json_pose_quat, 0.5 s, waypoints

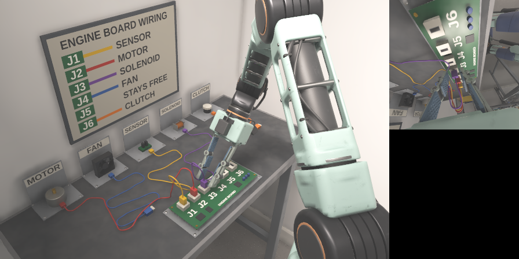R 374 -258 58, 16 55 -82, -96 26 -2, 33. Camera 68 354 694, 41 -71 -57, -87 -49 -1
{"arm": {"position": [0.374, -0.258, 0.058], "rotation": [0.242, -0.581, 0.757, 0.175], "gripper": 0.033}}

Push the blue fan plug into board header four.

{"arm": {"position": [0.372, -0.262, 0.063], "rotation": [0.242, -0.581, 0.757, 0.176], "gripper": 0.040}}
